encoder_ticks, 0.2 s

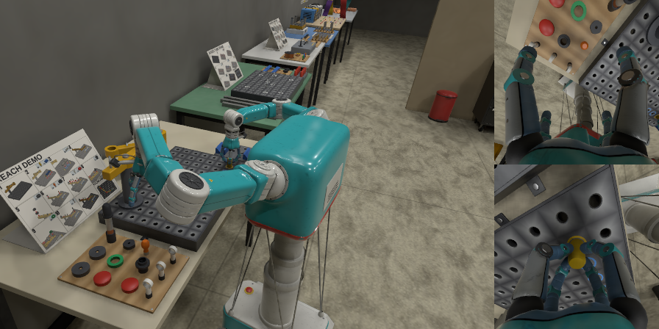R joints 65 55 -62 116 -100 90 132, 412 -198 34, 1 3 -100, -50 86 2, 18, tips 0 -15 122, 16 0 122, 0 16 123, -16 0 123. L joints 105 107 -83 122 -66 96 37, 331 419 241, 1 0 -100, 100 0 1, 126, tips 0 73 123, 73 0 123, 0 -73 123, -73 0 123. Torso joints 379. Base. Camera -312 1070 868, 38 -77 -50, -87 -48 7
2793,2670,1347,3362,909,3075,3548,18,0,-15,122,16,0,122,0,16,123,-16,0,123,3238,3264,1109,3431,1302,3136,2466,126,0,73,123,73,0,123,0,-73,123,-73,0,123,379,0,0,2048

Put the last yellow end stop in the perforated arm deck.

2793,2671,1347,3362,911,3076,3547,19,0,-17,122,17,0,122,0,18,123,-17,0,123,3238,3263,1109,3430,1302,3137,2466,126,0,73,123,73,0,123,0,-73,123,-73,0,123,379,0,0,2048
